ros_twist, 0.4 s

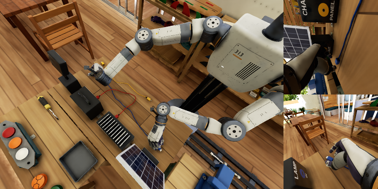R 562 -697 56, 36 -61 -70, -82 -57 7, 18, tips 15 24 124, 15 70 125, 7 43 74, -10 40 66, -21 39 60. L 595 -36 35, 13 71 -69, -98 18 0, 18, tips 15 -24 125, 15 -71 125, 6 -44 74, -10 -40 66, -21 -40 59. Base. Camera 775 -95 791, -41 -27 -87, -68 73 9

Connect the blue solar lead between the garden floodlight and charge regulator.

right_twist: {linear: {x: 0.000, y: 0.000, z: 0.000}, angular: {x: 0.00, y: 0.00, z: 0.00}}
right_gripper: {position: 0.018}
right_thumb: {thumb_x: 0.000, thumb_y: 0.000, thumb_z: 0.000}
right_index: {index_x: 0.000, index_y: 0.000, index_z: 0.000}
right_middle: {middle_x: 0.000, middle_y: 0.000, middle_z: 0.000}
right_ring: {ring_x: 0.000, ring_y: 0.000, ring_z: 0.000}
right_little: {little_x: 0.000, little_y: 0.000, little_z: 0.000}
left_twist: {linear: {x: 0.000, y: -0.002, z: -0.042}, angular: {x: -0.01, y: -0.01, z: 0.07}}
left_gripper: {position: 0.008}
left_thumb: {thumb_x: -0.001, thumb_y: -0.024, thumb_z: 0.000}
left_index: {index_x: 0.000, index_y: 0.018, index_z: 0.000}
left_middle: {middle_x: 0.000, middle_y: 0.000, middle_z: 0.000}
left_ring: {ring_x: 0.000, ring_y: 0.000, ring_z: 0.000}
left_little: {little_x: 0.000, little_y: 0.000, little_z: 0.000}
cmd_vel: {linear: {x: 0.000, y: 0.000}, angular: {z: 0.000}}
